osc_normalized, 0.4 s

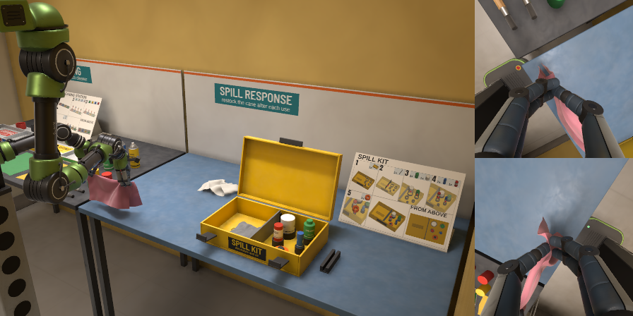R 412 -123 982, 17 0 -99, -85 -51 -14, 0, tips 0 -13 145, 12 1 145, -12 3 147. L 415 100 981, 17 0 -99, 83 -54 14, 0, tips 0 5 144, 12 0 145, -12 -6 147. Base. Camera -692 -1367 1736, 78 49 -38, 53 -85 -1

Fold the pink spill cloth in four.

[0.204, -0.002, -0.160, -0.002, 0.069, -0.028, 1.00, 0.000, 0.000, 0.000, 0.000, 0.000, 0.000, 0.000, 0.000, 0.000, 0.200, -0.001, -0.150, 0.003, 0.074, 0.032, 1.00, 0.000, 0.000, 0.000, 0.000, 0.000, 0.000, 0.000, 0.000, 0.000, 0.000, 0.000, 0.000]
